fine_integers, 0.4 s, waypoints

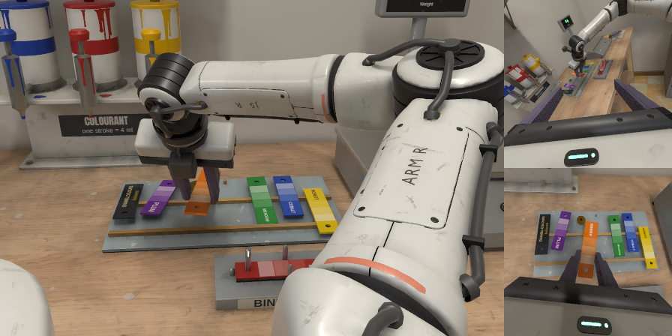R 613 -321 86, 50 -21 -84, -39 -92 0, 35. L 362 15 279, 39 -84 -38, -91 -29 -30, 128. Camera -45 -192 458, 85 -28 -44, -31 -95 1
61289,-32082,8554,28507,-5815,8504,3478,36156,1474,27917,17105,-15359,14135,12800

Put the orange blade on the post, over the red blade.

57809,-33773,10711,26146,-10583,7762,2492,36167,1481,27912,17109,-15358,14134,12800
